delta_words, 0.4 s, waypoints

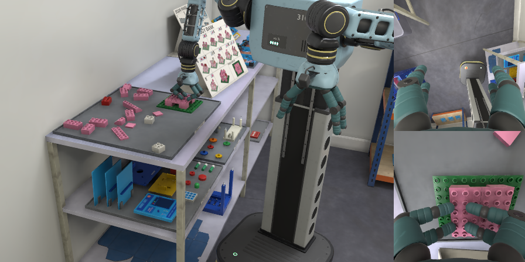R -27 696 1643, -2 100 -4, -92 0 38, 15, tips 19 -15 107, 19 17 107, -19 16 107, -19 -14 107. L 265 399 860, 0 100 0, -81 0 58, 112, tips 19 66 131, 19 -66 131, -19 -66 131, -19 66 131. Base. Camera 728, 1 45 89, 100 -2 0

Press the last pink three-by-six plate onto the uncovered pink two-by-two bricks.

R left 6 up 24 away 3 cw 2 open 1t500498501i500499501m500500501r500498501 L right 1 B500500500
